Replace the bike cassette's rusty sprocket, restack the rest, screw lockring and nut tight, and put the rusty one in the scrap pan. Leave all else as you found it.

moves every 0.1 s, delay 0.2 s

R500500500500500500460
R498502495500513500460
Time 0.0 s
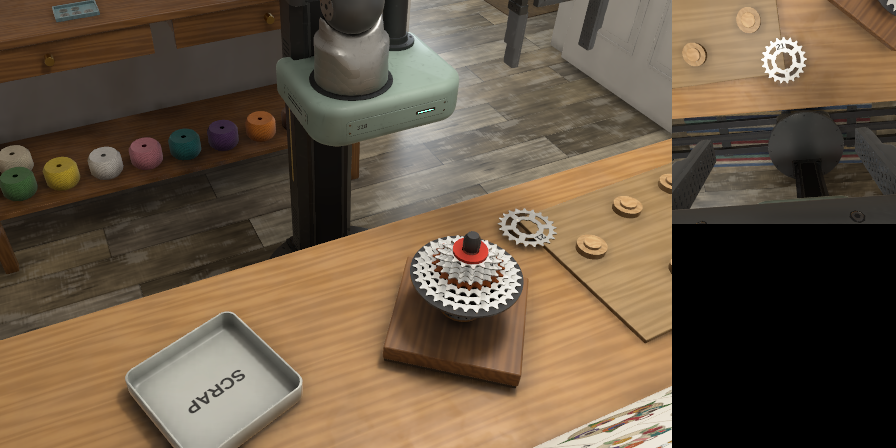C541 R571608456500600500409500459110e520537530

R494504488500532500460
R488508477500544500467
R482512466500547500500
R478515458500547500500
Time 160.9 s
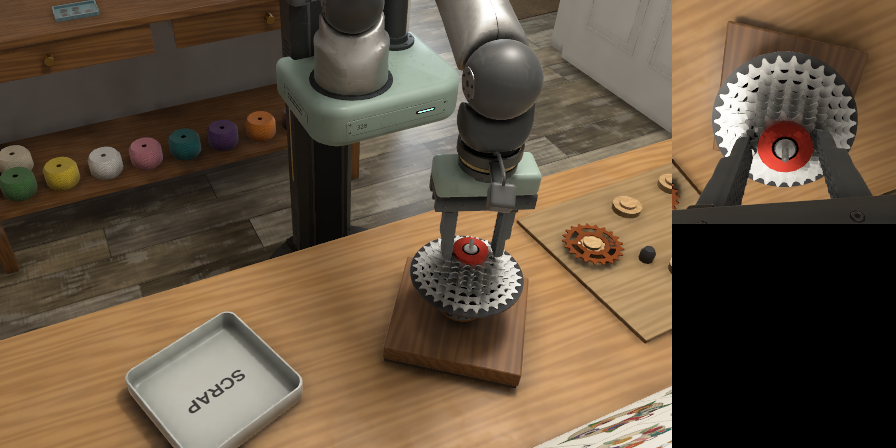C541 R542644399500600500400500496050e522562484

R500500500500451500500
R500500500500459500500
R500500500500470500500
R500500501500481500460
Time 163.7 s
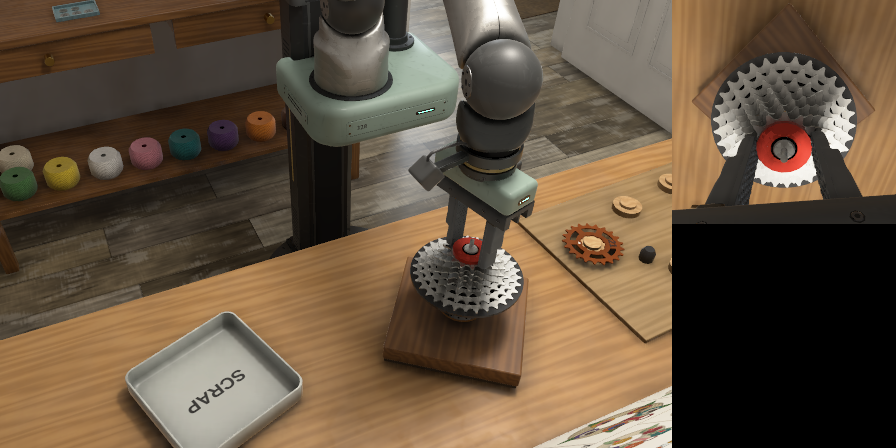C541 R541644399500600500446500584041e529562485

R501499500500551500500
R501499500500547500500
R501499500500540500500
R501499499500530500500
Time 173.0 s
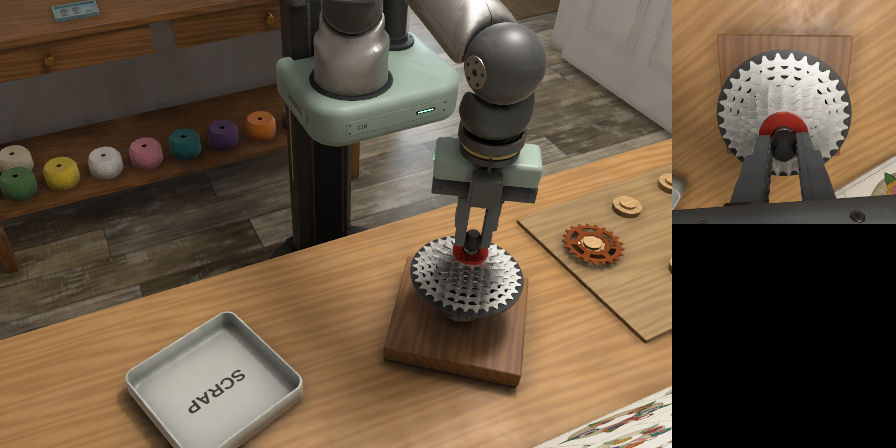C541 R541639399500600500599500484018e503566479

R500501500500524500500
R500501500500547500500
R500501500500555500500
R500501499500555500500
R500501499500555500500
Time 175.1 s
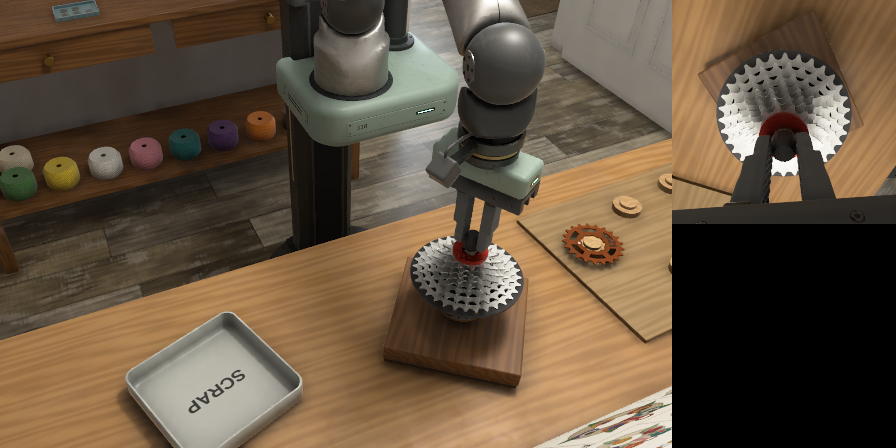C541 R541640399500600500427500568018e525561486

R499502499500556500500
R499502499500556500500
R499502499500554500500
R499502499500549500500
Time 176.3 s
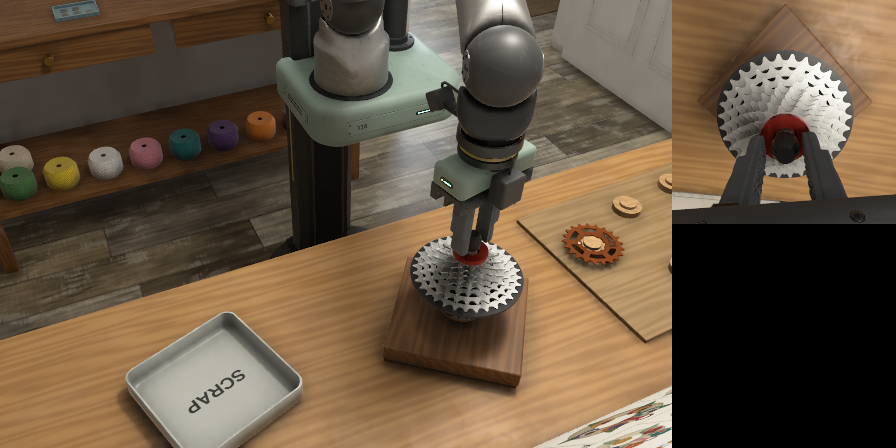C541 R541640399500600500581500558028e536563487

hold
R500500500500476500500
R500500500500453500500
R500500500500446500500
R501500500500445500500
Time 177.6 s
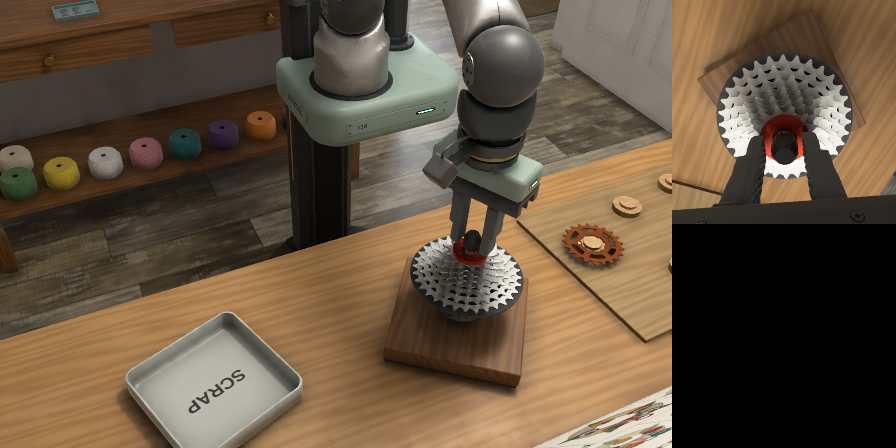C541 R541640398500600500416500555028e525561485

R500500500500445500500
R500501500500444500500
R500501500500445500500
R500500500500445500500
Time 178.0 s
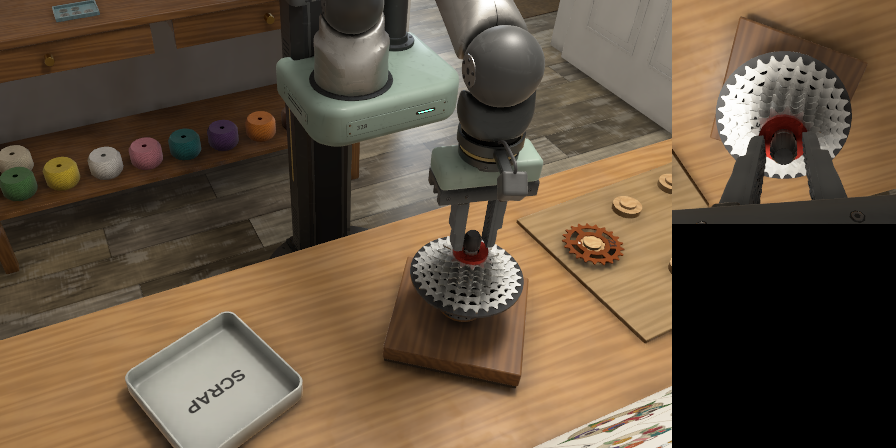C541 R541640398500600500404500473028e520561484

R500500500500445500500
R500500500500445500500e486502496
R500500500500445500500
R499500500500445500500
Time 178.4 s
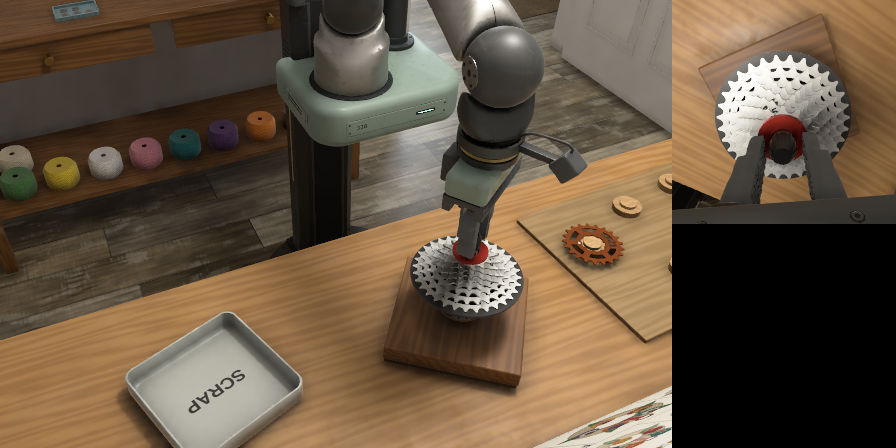C541 R541640398500600500447500415028e515562483

R500500500500445500500
R500500500500445500500
R500501500500445500500
R500501500500446500500
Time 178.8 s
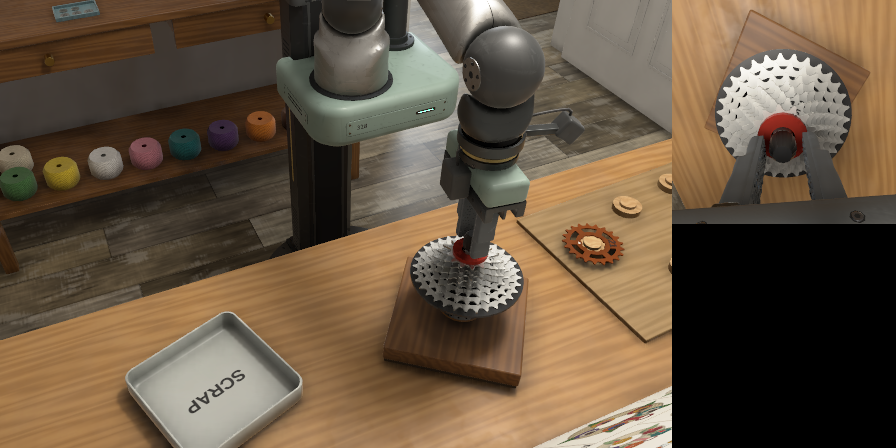C541 R541640398500600500538500407028e510563481

R500500500500451500500
R500500500500459500500
R500500500500471500500
R501500500500481500471
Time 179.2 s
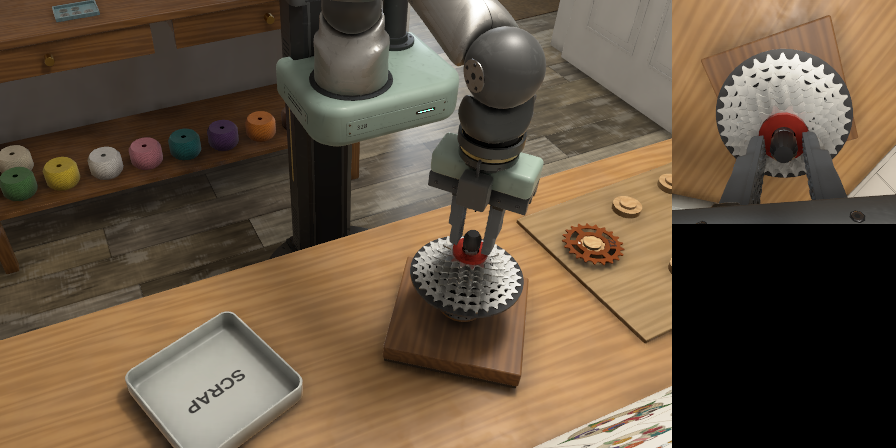C541 R541640398500600500592501461028e505565479

R500500500500491499500
R500500500
R500500500500500500500
hold
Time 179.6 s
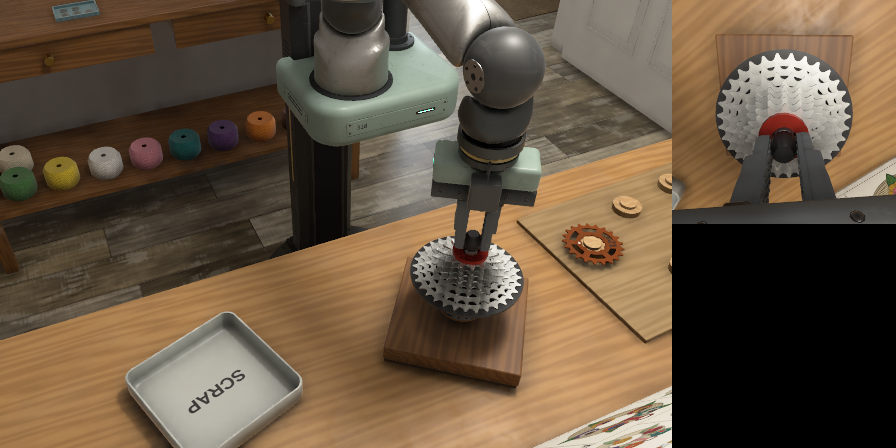C541 R541640398500600500599500484019e503566479

hold
R500500500500524500500
R500500500500547500500
R500500500500554500500
R500500500500555500500
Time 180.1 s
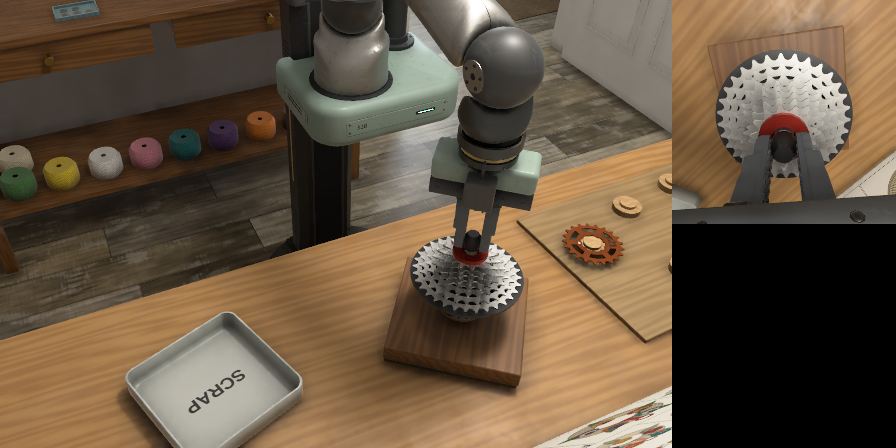C541 R541640399500600500592500460018e504565479

R500500500500555500500e509497503
R500500500500555500500
R501500499500555501500
R501500499500555500500
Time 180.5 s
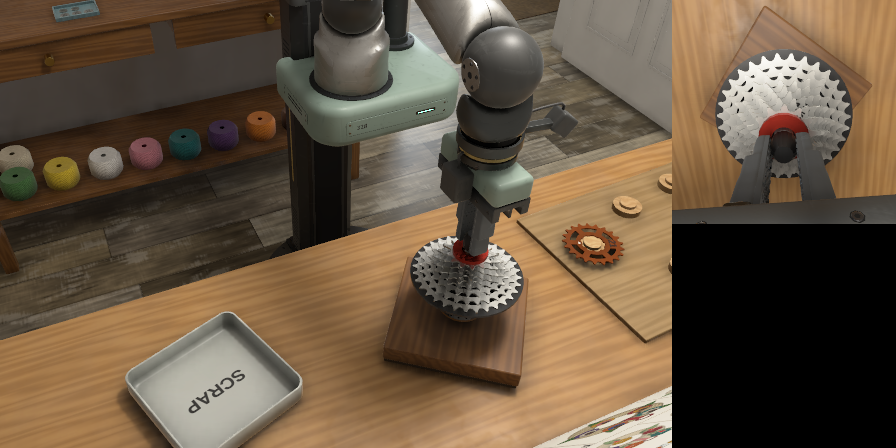C541 R541640399500600500532500405018e509563481

R501500499500555500500
R501501499500555500500
R501501499500555500500
R501501499500555500500
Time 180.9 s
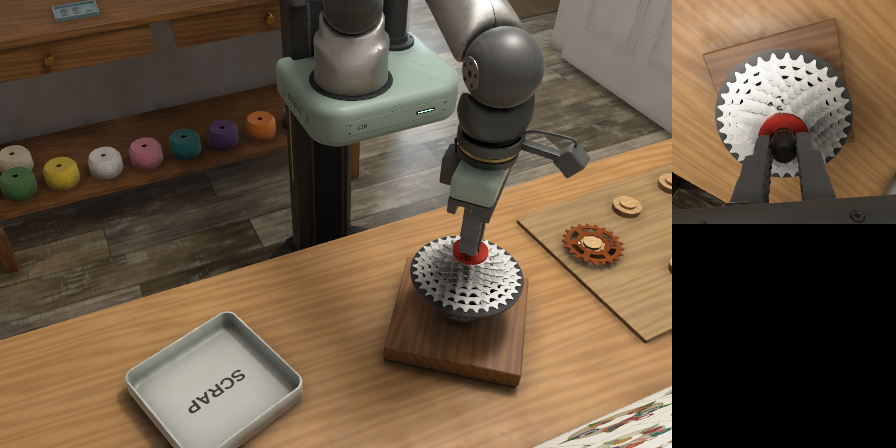C541 R541640399500600500450500413018e514562483

R500501498499555500500
R500501498499556500500
R500501498500556500500
R500501498500555500500
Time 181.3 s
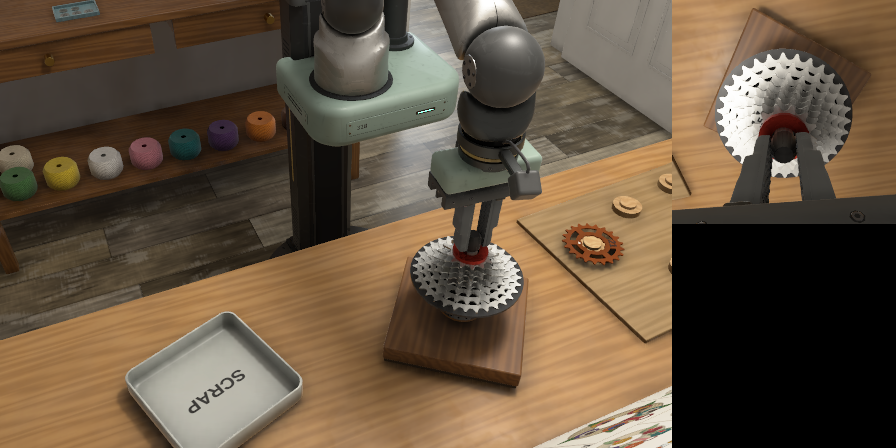C541 R541640399500600500402500480018e519561484

R500501498500555500500
R499501498500555500500
R499501498500555501500
R499501498500555501500
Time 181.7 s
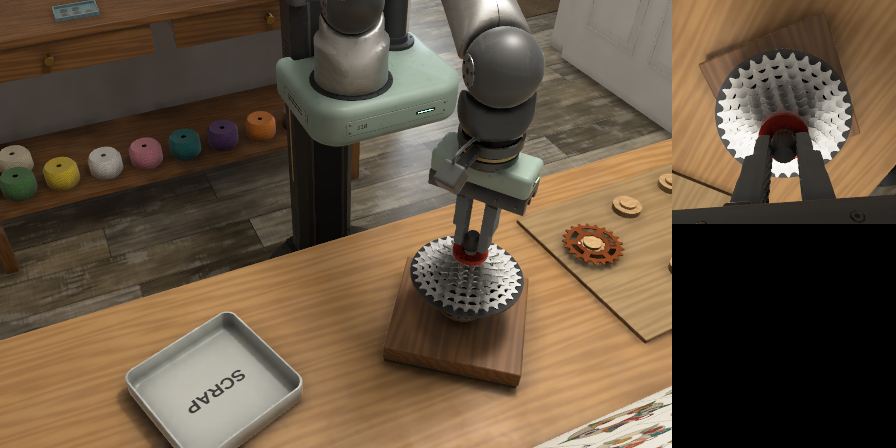C541 R542640399500600500420500560018e524561485

R499501499500556501500
R499501499500555501500
R499501499500555500500
R499501499500554500500
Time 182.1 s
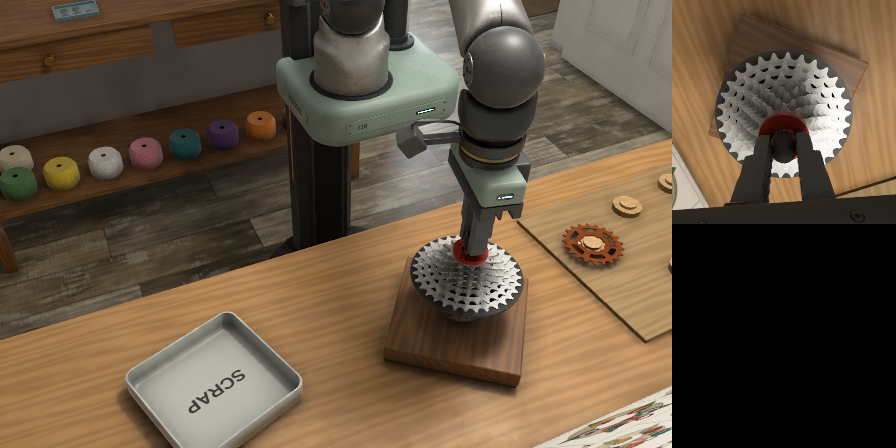C541 R542640399500600500492500600018e530562486

R499501499500549501500e508502500
R499501500500541501500
R499501500500530500500
R499501500500519500510
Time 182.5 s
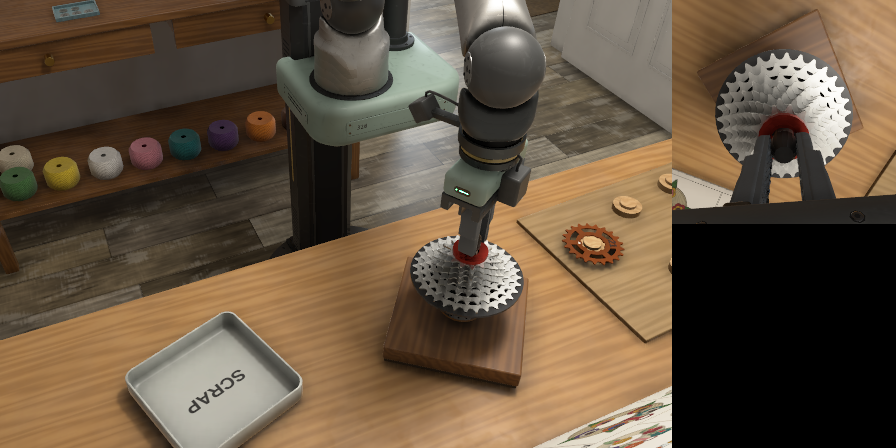C541 R542640399500600500564500577018e534563487

R499501500500509500500
hold
hold
R500500500500477500500
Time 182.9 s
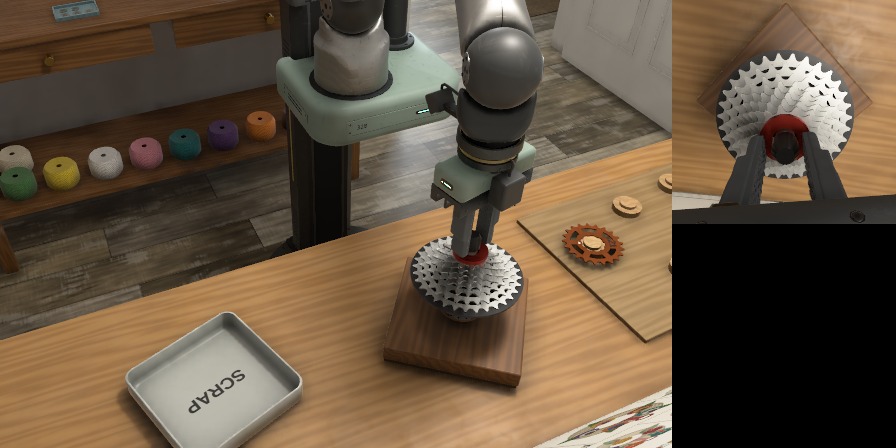C541 R541641399500600500581500559028e536563487

R500500500500453500500
R500499500500445501500
R500500500500445501500
R500500500500445500500
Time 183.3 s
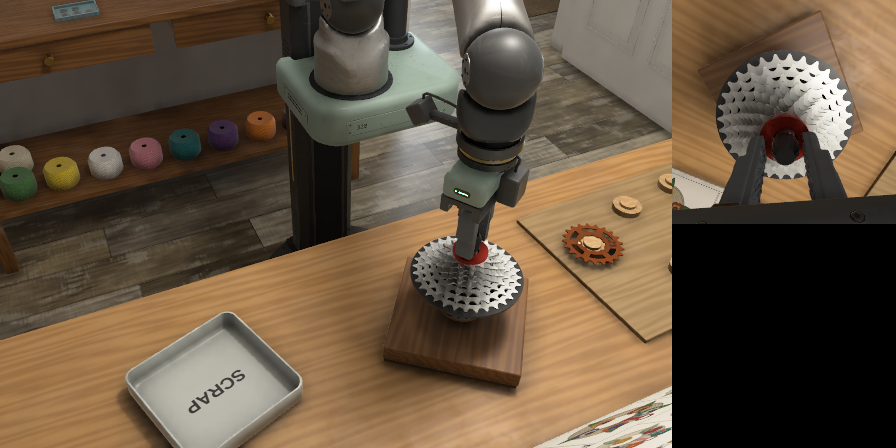C541 R541641399500600500547500588028e534563487

R500500500501445500500
R500500500500445500500
R500500500500445500500
R499499500500445500500
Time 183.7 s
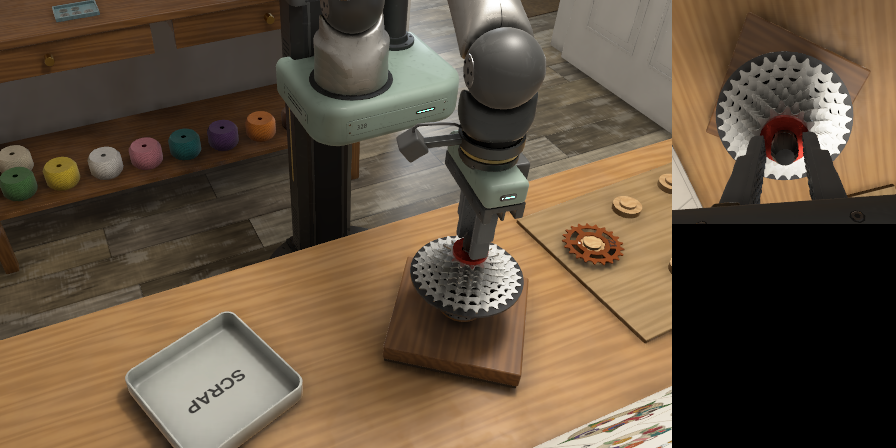C541 R541641398500600500465500594028e529562486

R501500500501444500500
R500500500501445500500
R500500500500445500500
R500501500500445500500
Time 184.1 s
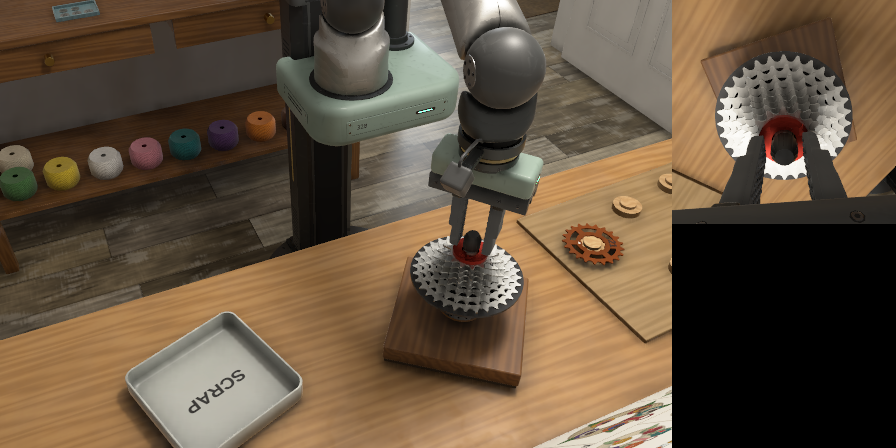C541 R541641399500600500406500535028e524561485

R500500500500445500500
R500500500500445500500
R500500500500445500500
R500501500500445500500
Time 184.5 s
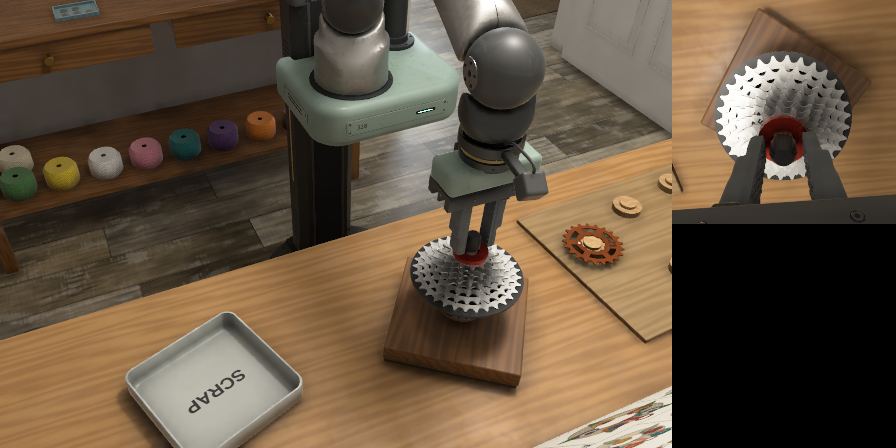C541 R541641398500600500411500454028e519561484

R500500500500445500500
R500500500500445500500
R500500500500445500500
R500500500500445500500
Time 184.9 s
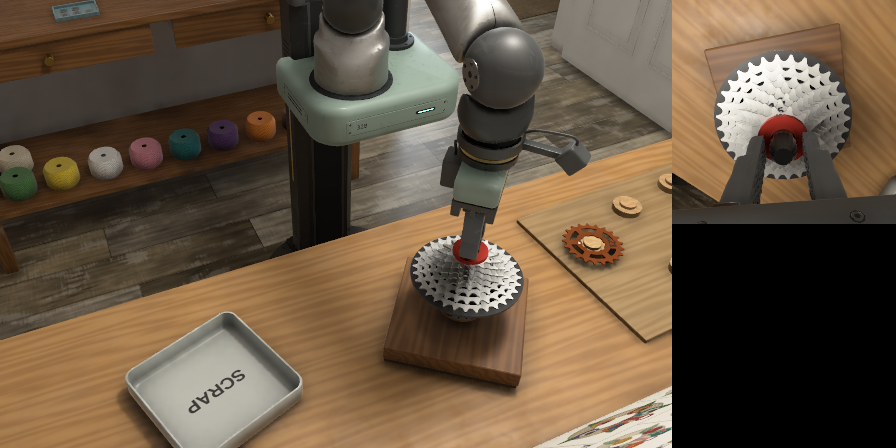C541 R541641399500600500476500403028e514562483

R500500500500445500500
R500500500500445500500e486506495
R500500500500446500500
R500500500500451500500
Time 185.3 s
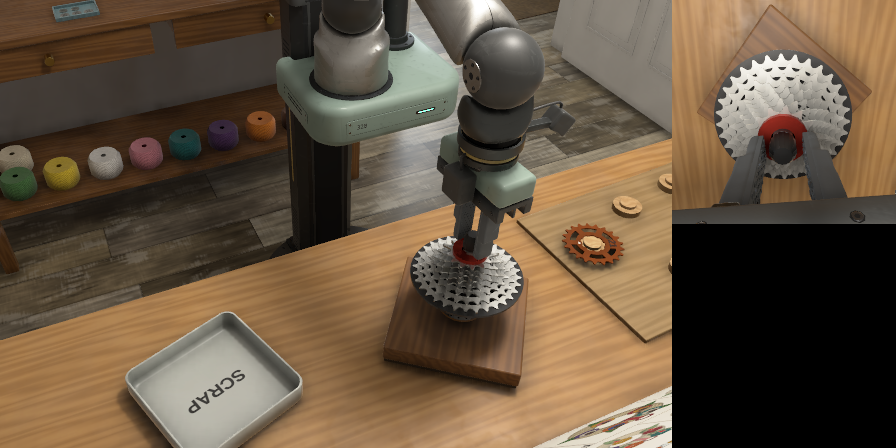C541 R541641399500600500556500417028e509563481

R500500500500459500500
R500500500500471500500
R500500500500481500471
R500500500500490500500
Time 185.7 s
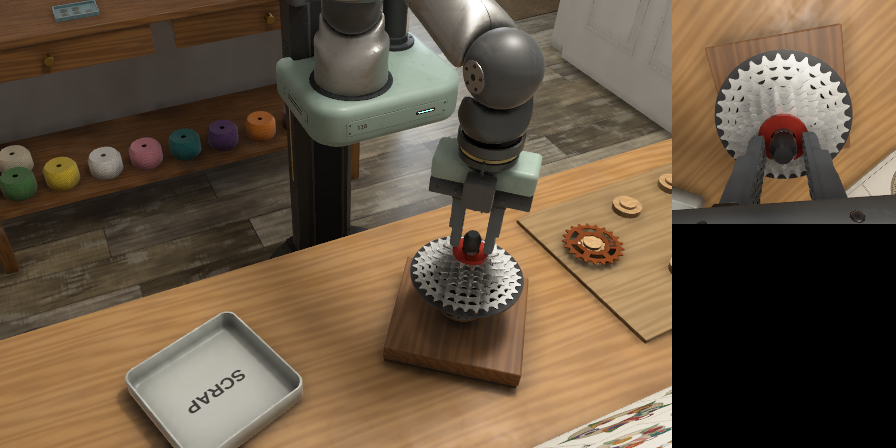C541 R541641398500600500596500472028e504566479

hold
hold
hold
hold
R500500500500524500500
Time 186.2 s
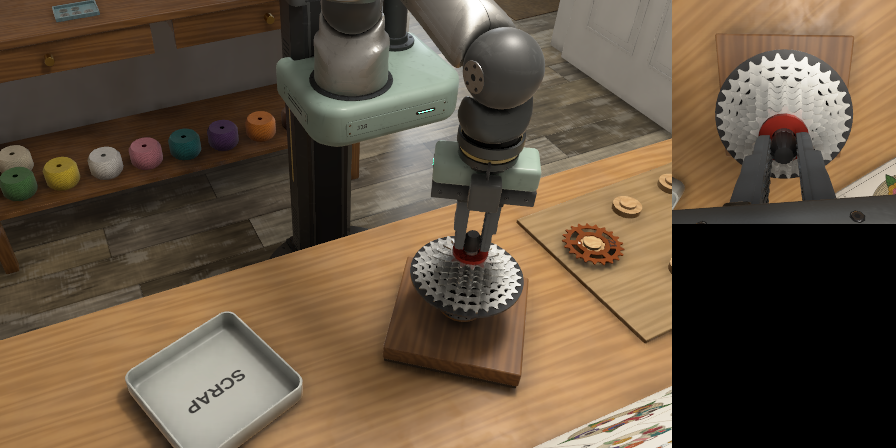C541 R541641399500600500599500485019e503566479

R500500500500547500500
R500500500500555500500
R500500500500555500500
R500500500500555500500
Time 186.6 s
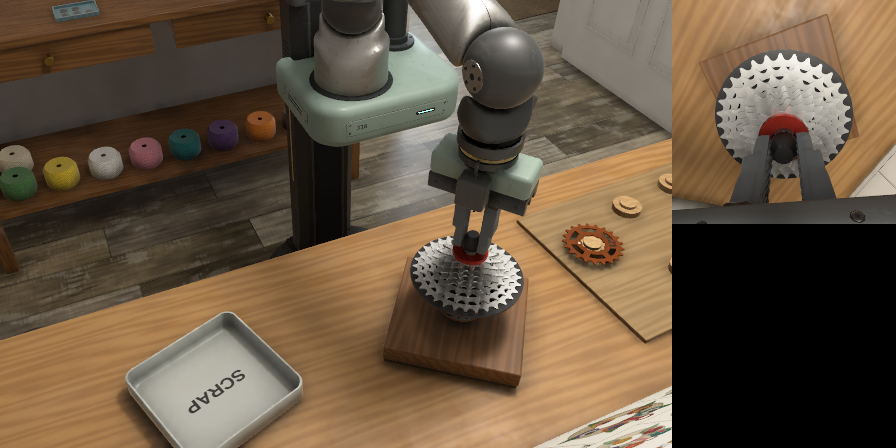C541 R541641399500600500582500442019e505565480

R500500499500555500500
R500501499500555500500
R500501499500555500500
R500501499500556500500
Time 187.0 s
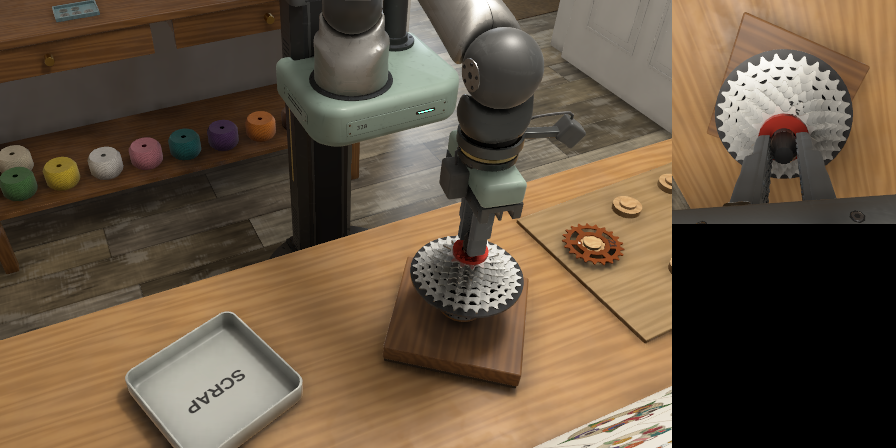C541 R541641399500600500511500401019e510563482

R500501499500556500500
R500501499500555500500
R500501499500555500500
R500501499500555500500
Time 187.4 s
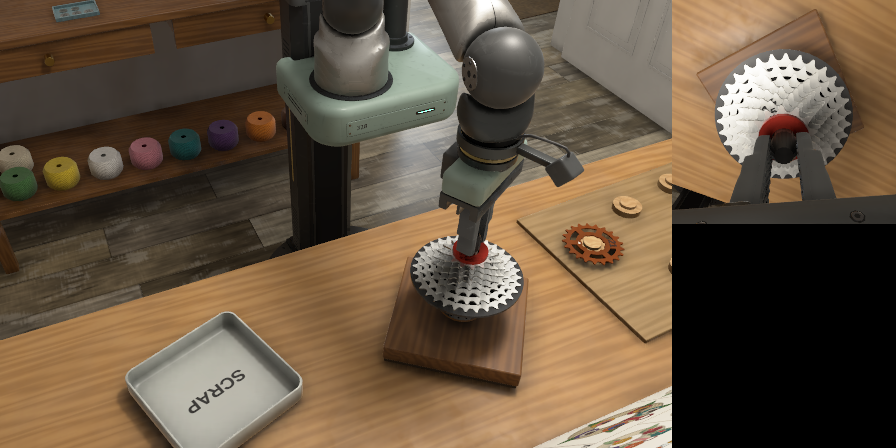C541 R541641399500600500433500426019e516562483

R500501499500555500500
R500501499500555500500e508500501
R500501498500555500500
R500501498500556500500
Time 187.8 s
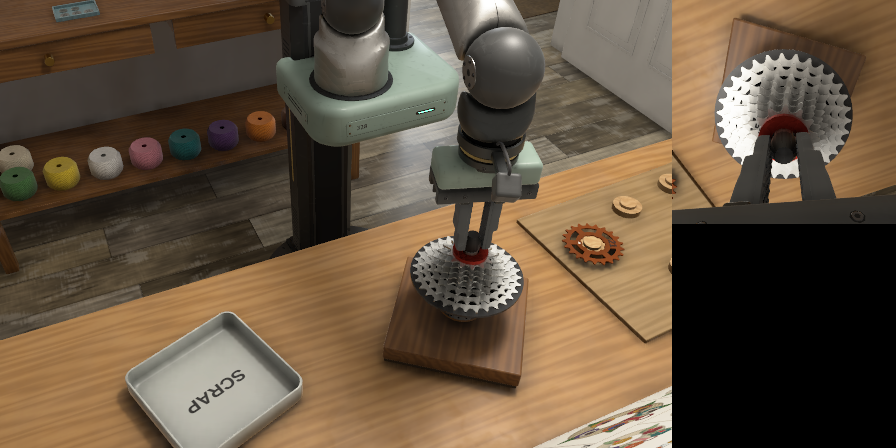C541 R541641399500600500400500501019e521561484

R500501498500556500500
R499501499500555500500
R499501499500555500500
R499501499500555501500
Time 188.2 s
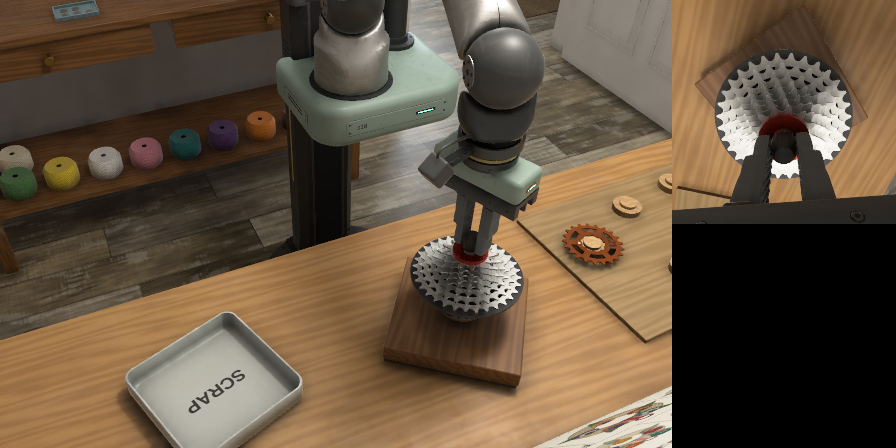C541 R541641399500600500435500576019e525562485

R499501499500555501500
R499501499500555501500
R499501499500554500500
R499501499500549500500
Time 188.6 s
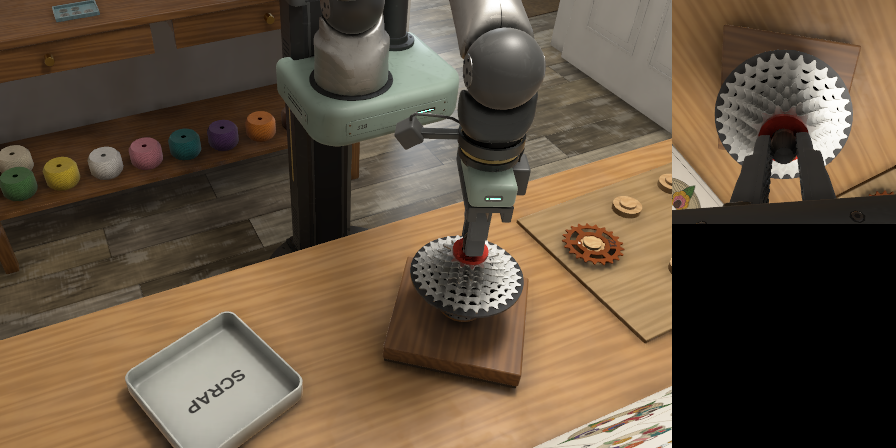C541 R542641399500600500513500599019e531562486

R499501499500541500500
R499501500500530500500
R499501500500519501510
R499501500500510501500
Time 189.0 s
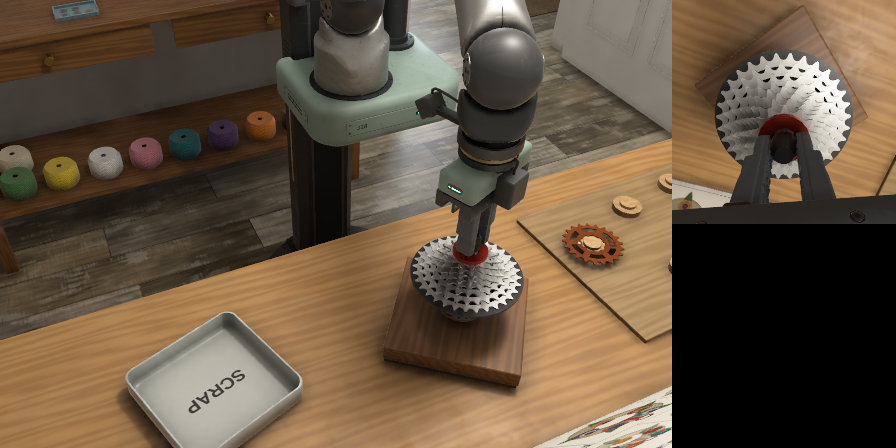C541 R541641399500600500569500572019e535563487

R500501500500503500500
hold
hold
hold
R500500500500476500500
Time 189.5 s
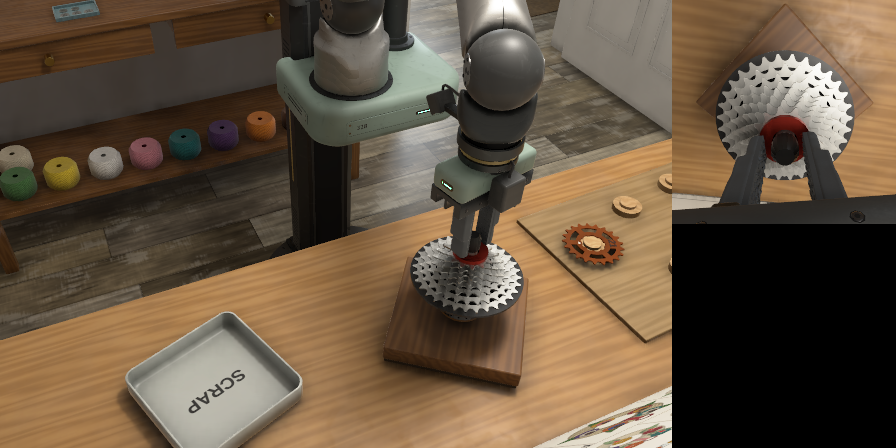C541 R541641399500600500581500558029e537564487

R500500500500453500500
R499499500500446500500
R500500500500445500500
R500500500500444500500
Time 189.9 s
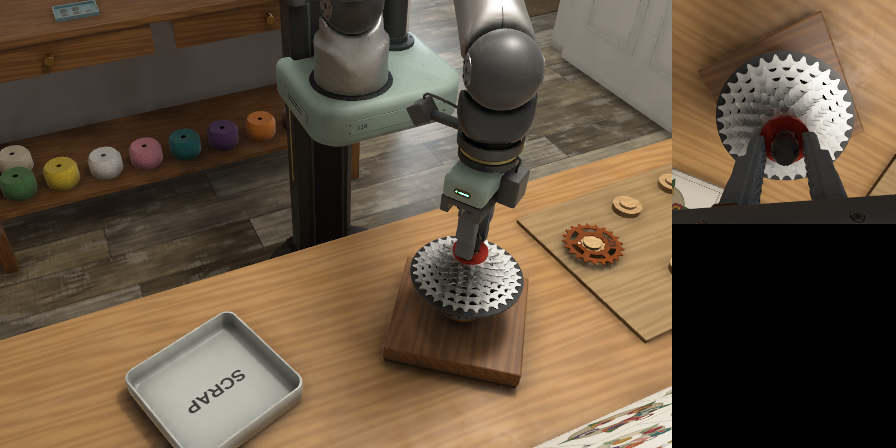C541 R541641399500600500547500588029e534563487

R500499500500445500500
R500499500501445500500
R500500500501445500500
R500501499500445500500
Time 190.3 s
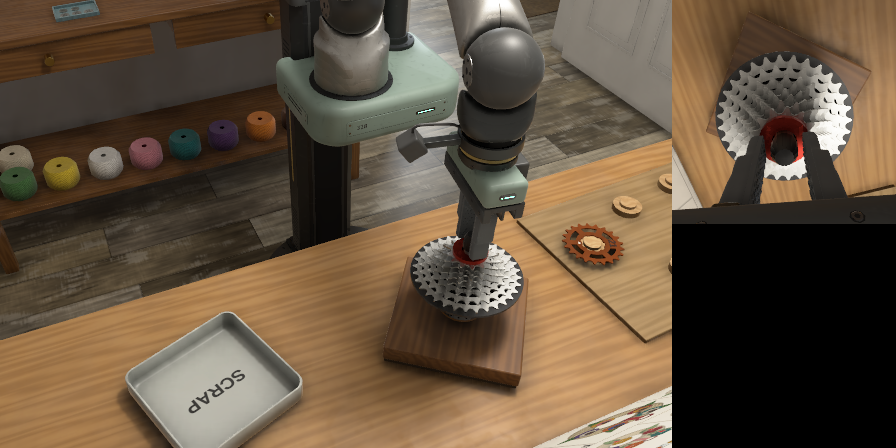C541 R541641399500600500465500594029e529562486

R500500500500445500500
R500500500500445500500
R500500500500445500500
R500500500500445500500
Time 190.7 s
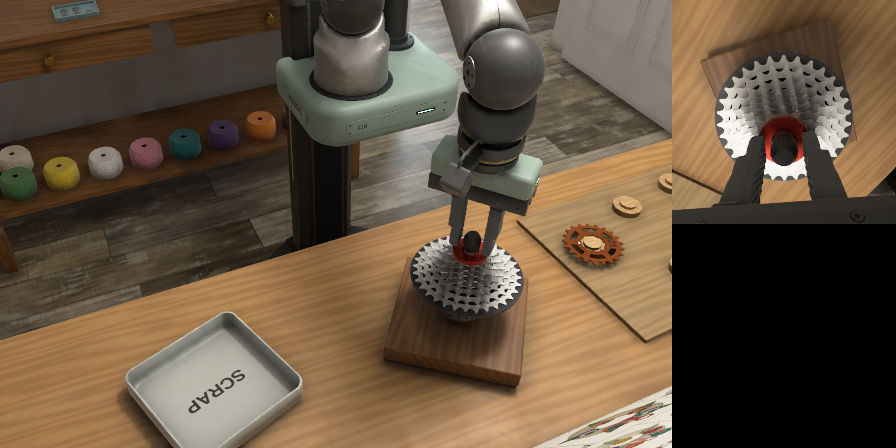C541 R541641398500600500407500536029e524562485

R500500500500445500500
R500500500500445500500
R500500500500445500500
R500500500500445500500e485503495
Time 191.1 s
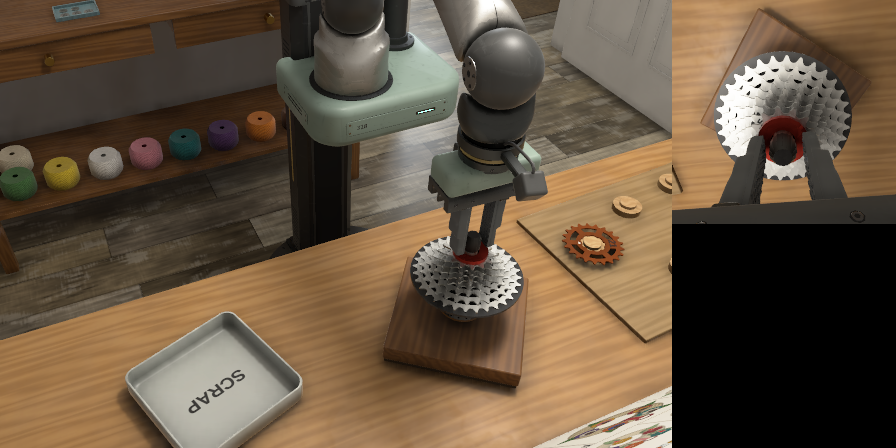C541 R541641398500600500411500454029e519561484

R500500500500445500500
R500500500500445500500
R501500500500445500500
R500500500500444500500
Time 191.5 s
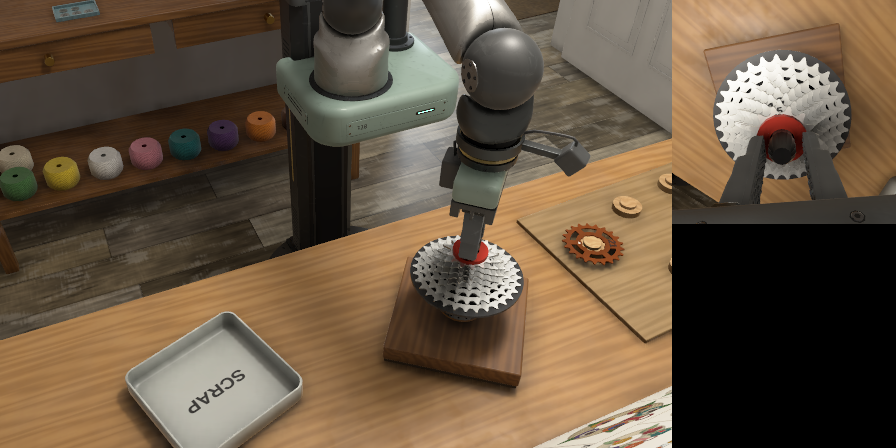C541 R541641398500600500465500406029e513562482

R500500500500445500500
R500500500500445500500
R500500500500446500500
R500500500500452500500
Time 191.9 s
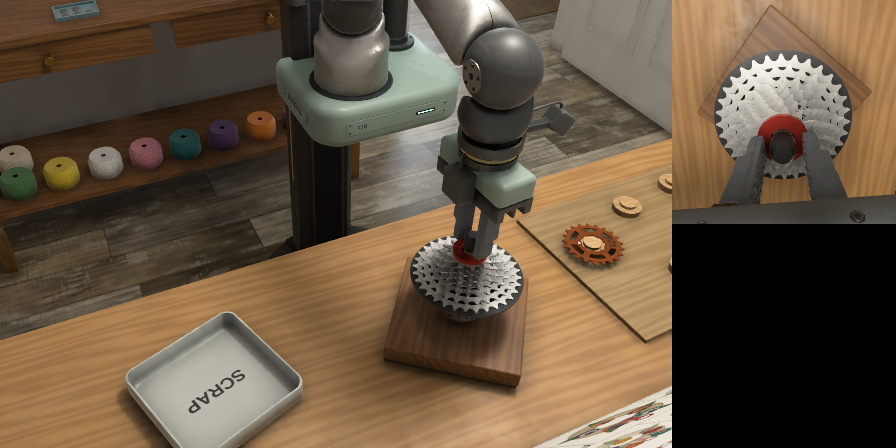C541 R541641398500600500556500417029e508564481

R500500500500459500500
R500500500500470500500
R500500500500481500471
R500500500500491500500
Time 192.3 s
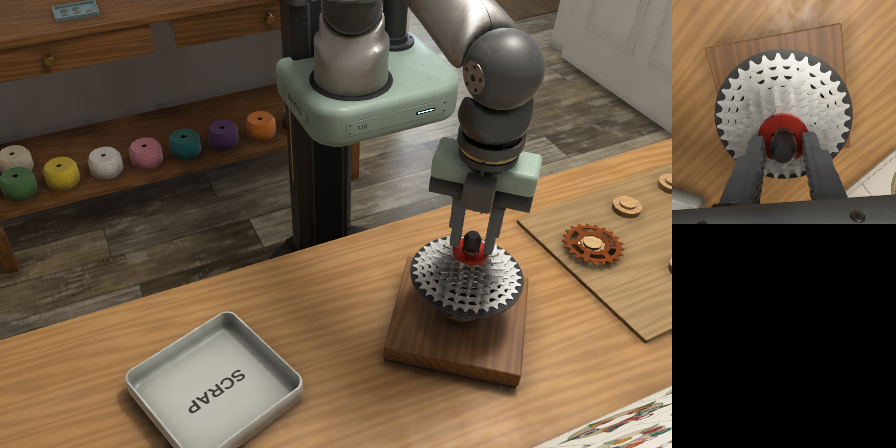C541 R541641398500600500596500472029e504566479

R500500500
hold
R500500500500500500500
hold
hold
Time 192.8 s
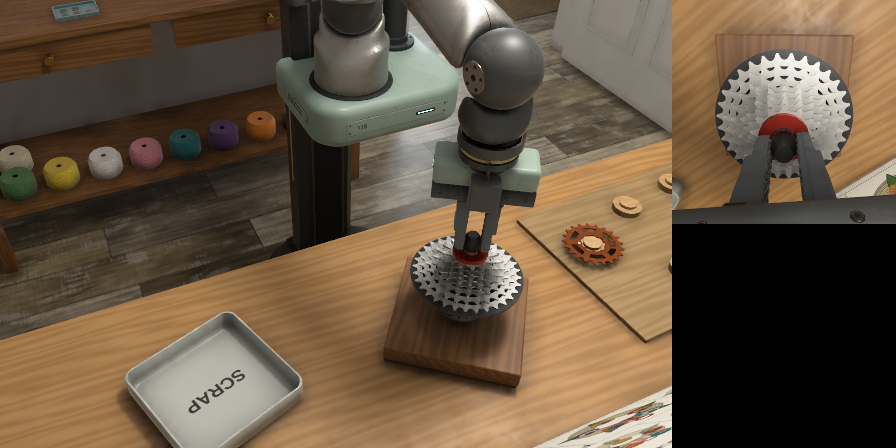C541 R541641398500600500599500484019e503566479

R500500500500524500500
R500500500500547500500
R500500500500554500500
R500500500500555500500
R500500500500555500500
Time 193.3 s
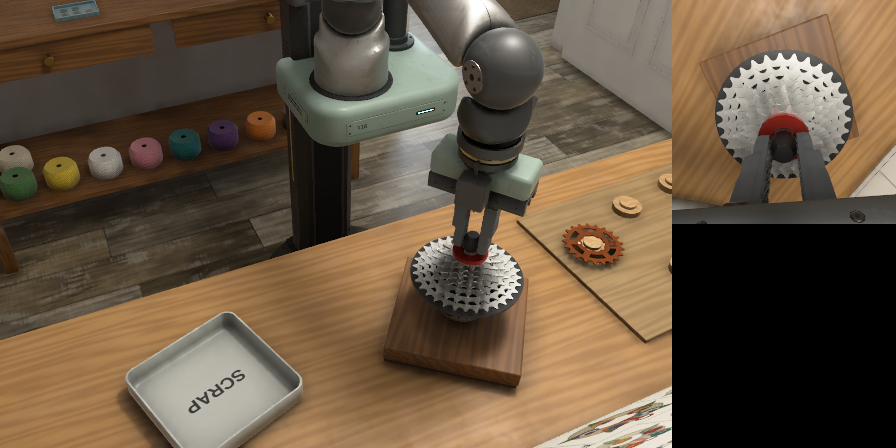C541 R541641399500600500582500442019e505565480

R501500500500555500500
R501500500500555500500
R501500499500555500500
R501500499500555500500
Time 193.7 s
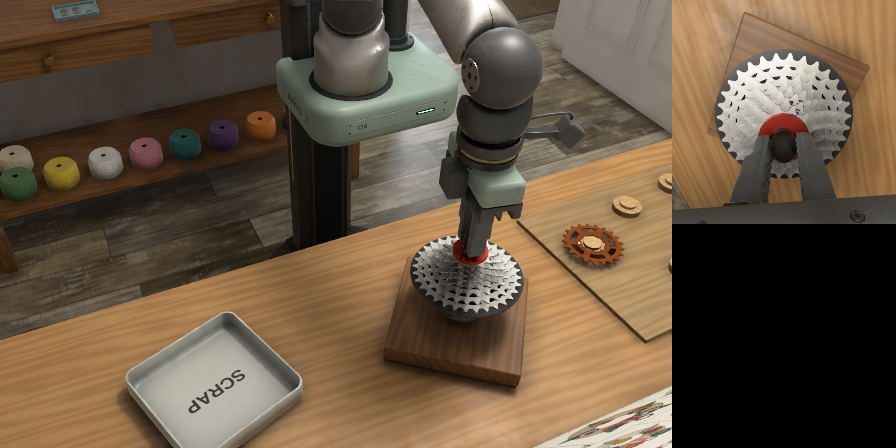C541 R541641399500600500511500401019e510563482

R501500499500555500500
R501500499500556500500e509499501
R501500499500555500500
R500500498500555500500
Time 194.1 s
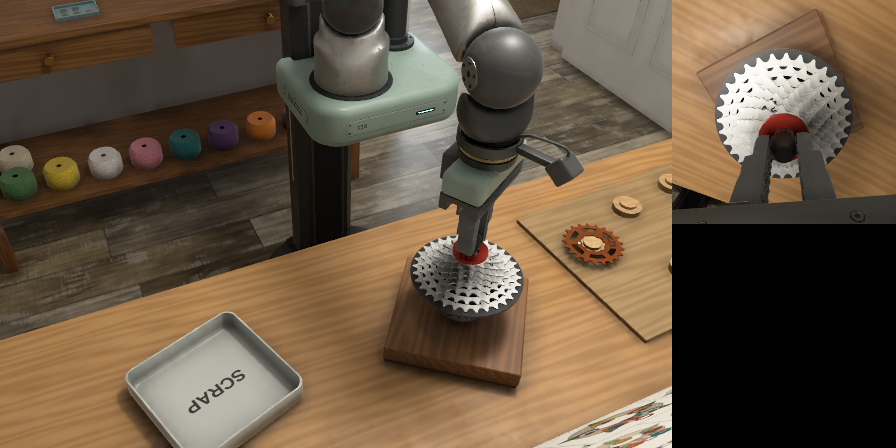C541 R541641399500600500433500426019e516562483

R500501498500555500500
R500501498500555500500
R500501498500556500500
R500501498499556501500
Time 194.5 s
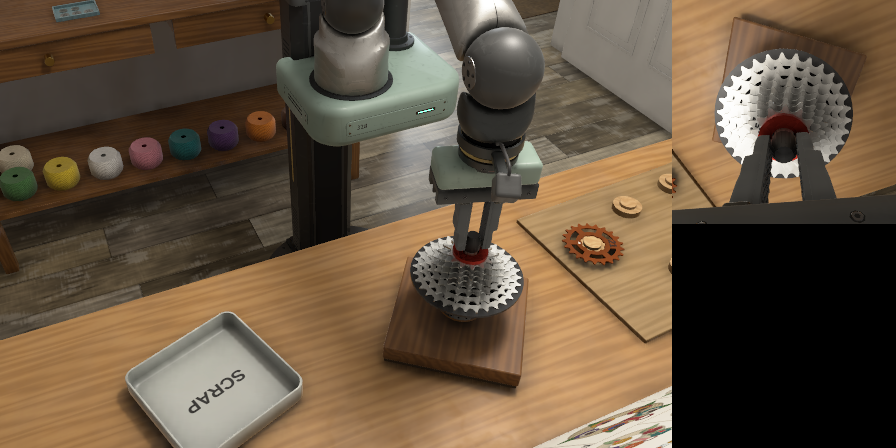C541 R541641399500600500400500501019e520561484

R499501498499555501500
R499501498500555500500
R499501498500555500500
R499501499500555501500
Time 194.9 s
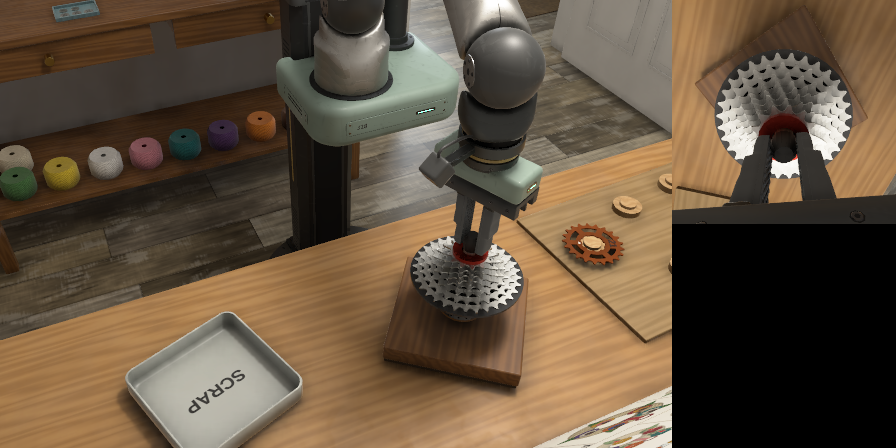C541 R542641399500600500434500576019e526561485

R499501499500556501500
R499501499500556500500
R499501499500554500500
R499501499500548501500
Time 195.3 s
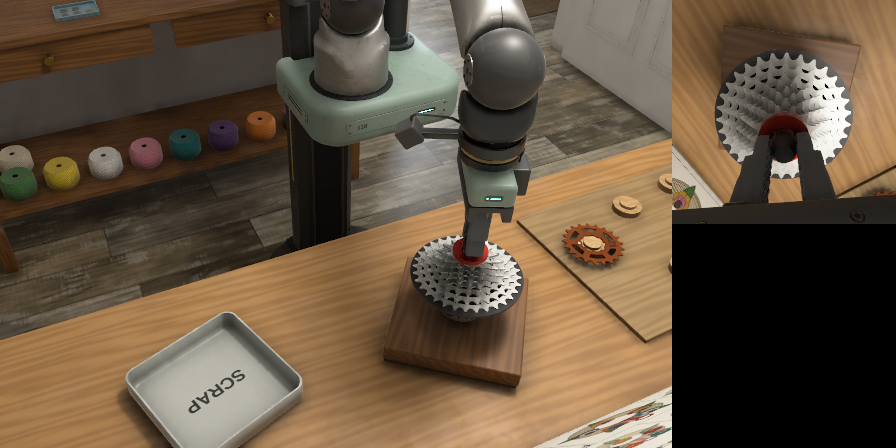C541 R542641399500600500513500599019e531562486

R499501500500541501500
R499501500500530500500
R499501500500519500510
R499501500500509500509
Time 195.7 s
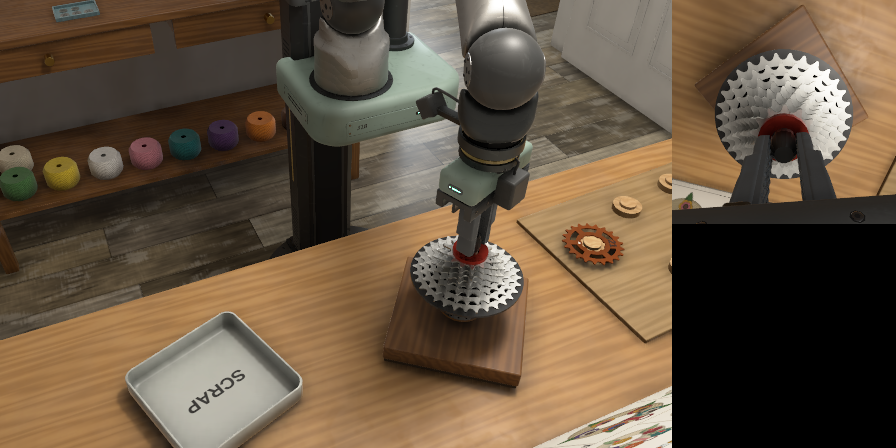C541 R542641399500600500573500568019e536563487

hold
R500500500500500500500
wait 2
R500500500500476500500
R500500500500452500500
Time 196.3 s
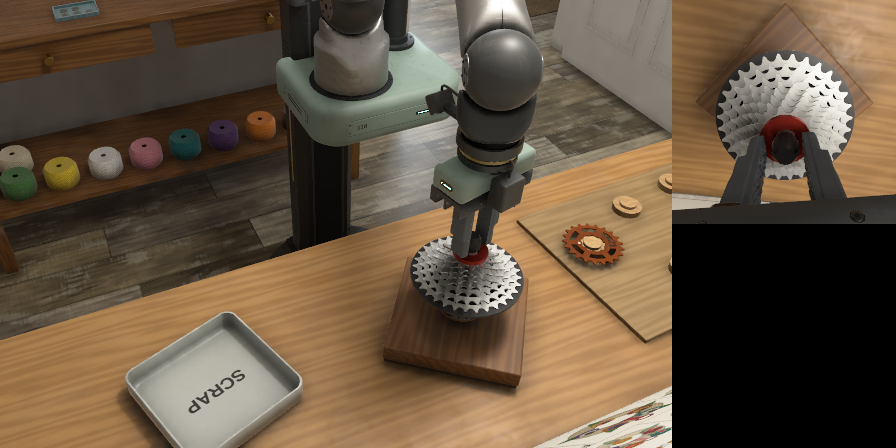C541 R541641399500600500581500559028e537564487

R500499500500444500500
R501500500500443500500
R500500500500443500500
R499499500500443500500
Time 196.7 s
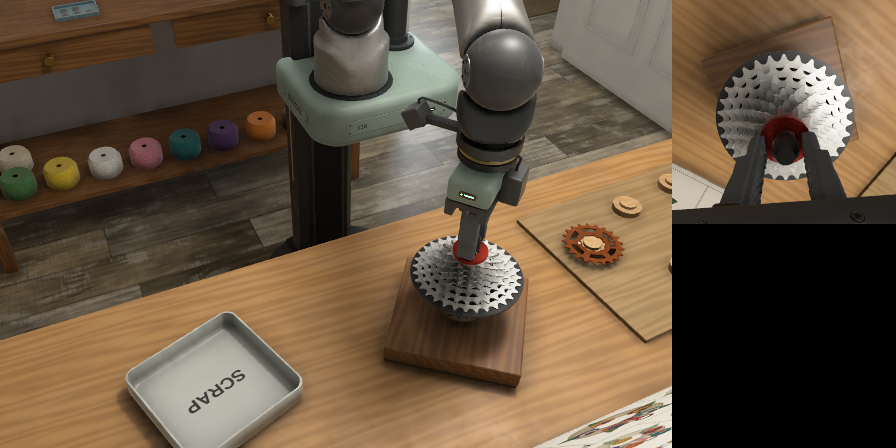C541 R541641399500600500536500593028e533563487

R500499500500443500500
R500500500500443500500
R500500500500443500500
R500500500500444500500
